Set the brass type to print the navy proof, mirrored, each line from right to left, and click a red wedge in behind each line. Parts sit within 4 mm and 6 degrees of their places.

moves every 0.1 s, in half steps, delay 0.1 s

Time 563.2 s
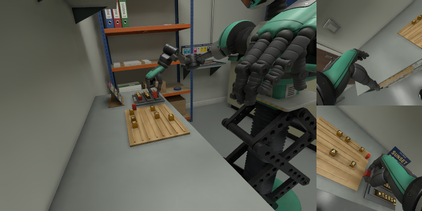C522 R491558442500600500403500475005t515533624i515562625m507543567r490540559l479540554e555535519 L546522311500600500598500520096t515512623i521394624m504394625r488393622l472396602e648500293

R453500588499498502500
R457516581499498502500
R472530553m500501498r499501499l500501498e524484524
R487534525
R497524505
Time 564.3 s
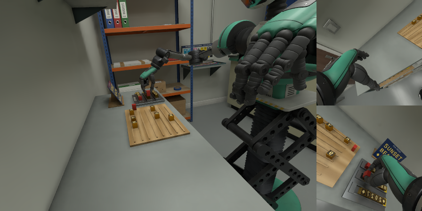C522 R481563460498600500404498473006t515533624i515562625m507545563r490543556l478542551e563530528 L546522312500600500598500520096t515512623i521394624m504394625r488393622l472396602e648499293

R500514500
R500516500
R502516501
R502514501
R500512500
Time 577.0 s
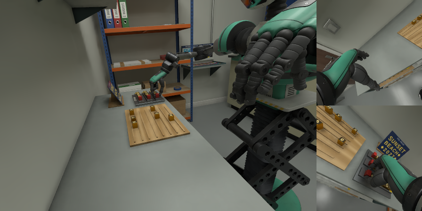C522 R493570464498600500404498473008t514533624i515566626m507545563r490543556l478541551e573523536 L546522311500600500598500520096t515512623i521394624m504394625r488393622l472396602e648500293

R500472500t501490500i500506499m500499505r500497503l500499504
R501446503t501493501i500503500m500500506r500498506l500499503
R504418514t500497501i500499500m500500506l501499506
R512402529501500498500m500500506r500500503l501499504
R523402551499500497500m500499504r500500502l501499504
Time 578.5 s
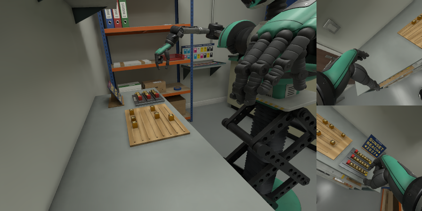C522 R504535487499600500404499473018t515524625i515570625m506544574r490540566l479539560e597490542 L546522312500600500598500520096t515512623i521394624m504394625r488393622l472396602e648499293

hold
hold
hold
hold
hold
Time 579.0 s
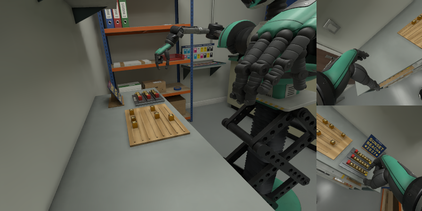C522 R504535487499600500404499473018t515524625i515570625m506544574r490540566l479539560e597490542 L546522312500600500598500520096t515512623i521394624m504394625r488393622l472396602e648499293

hold
hold
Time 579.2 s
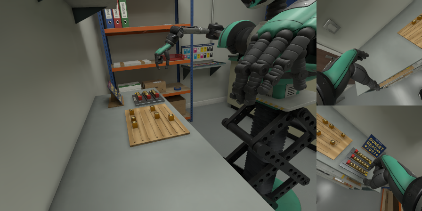C522 R504535487499600500404499473018t515524625i515570625m506544574r490540566l479539560e597490542 L546522312500600500598500520096t515512623i521394624m504394625r488393622l472396602e648499293

hold
hold
hold
R500498500
done
